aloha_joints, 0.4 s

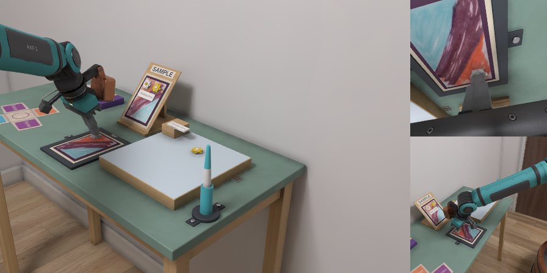R joints -42 16 95 -16 53 43, 689 506 5, 36 4 -93, -12 99 0, 0. Camera 200 -510 514, 60 68 -43, 76 -65 4
[-0.737, 0.279, 1.653, -0.271, 0.919, 0.754, 0.00]

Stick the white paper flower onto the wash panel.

[-0.738, 0.282, 1.665, -0.275, 0.903, 0.760, 0.00]
